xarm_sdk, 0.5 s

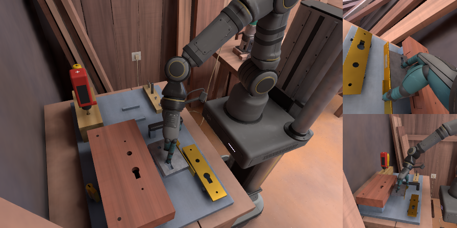R 413 108 934, -1 0 -100, 55 83 -1, 47, tips 13 -2 105, 13 78 107, 5 38 53. Base. Camera 590 432 1420, -33 -64 -69, -92 40 7
arm.set_servo_cartesian([413.5, 108.2, 933.8, -179.7, -0.2, 146.5])
arm.set_gripper_position(497)
arm.move_thumb(13.4, -2.0, 105.0)
arm.move_index(13.0, 78.0, 106.8)
arm.move_middle(5.3, 37.6, 53.1)
base.move(0.0, 0.0, 0.0)

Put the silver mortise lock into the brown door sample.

arm.set_servo_cartesian([426.2, 108.0, 935.7, -179.8, 0.5, 148.2])
arm.set_gripper_position(339)
arm.move_thumb(16.3, 38.0, 100.9)
arm.move_index(14.8, 42.6, 104.4)
arm.move_middle(5.3, 37.1, 53.4)
base.move(0.2, -0.2, 0.0)
